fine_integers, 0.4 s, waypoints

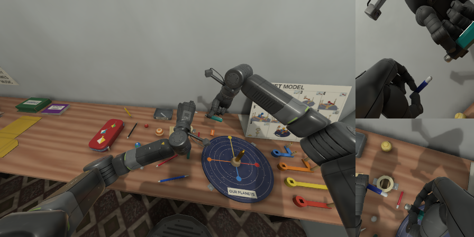R 564 -68 154, -45 36 -82, 83 -18 -53, 4, tips 18 33 107, 18 59 109, 7 45 63, -10 43 56, -21 42 51. L 600 37 165, 83 15 -54, -56 22 -80, 0, tips 18 -35 106, 19 -55 108, 7 -45 63, -10 -43 56, -22 -42 51. Head 9 38. Camera 139 12 554, 70 12 -70, 15 -99 -2
56375,-6795,15439,-20377,-15235,2004,393,1777,3317,10737,1815,5888,10862,651,4533,6274,-999,4334,5643,-2145,4161,5132,59987,3729,16479,-14447,16672,-6190,0,1774,-3509,10613,1868,-5455,10836,681,-4458,6300,-991,-4315,5633,-2186,-4209,5120,1504,6584

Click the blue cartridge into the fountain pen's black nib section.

56357,-6844,15514,-20492,-15199,2052,0,1924,5811,8939,2363,3556,9123,654,4536,6265,-1008,4349,5604,-2104,4165,5139,59467,981,16516,-14513,16525,-6262,20,1874,-3809,10513,1968,-5154,10636,680,-4458,6610,-991,-4215,5833,-2076,-4090,5333,1500,6583
